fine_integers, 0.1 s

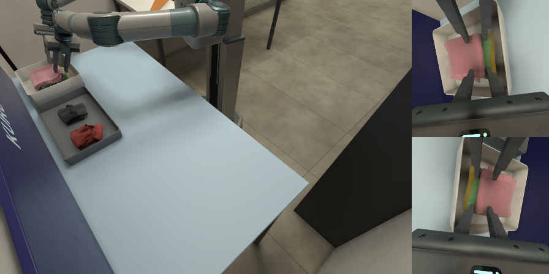R 770 -180 91, 34 33 -88, 88 21 42, 34. L 748 -87 92, 45 -14 -88, -88 -21 -42, 34. Base. Camera 546 1077 765, -28 -55 -79, -89 45 0
76952,-17986,9086,17801,23875,7403,3427,74791,-8709,9233,-22087,18444,-6620,3387,0,0,0

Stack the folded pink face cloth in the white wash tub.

76478,-18195,10371,18047,24095,7000,3428,74275,-8787,10530,-22418,18623,-6374,3387,2,-2,-4
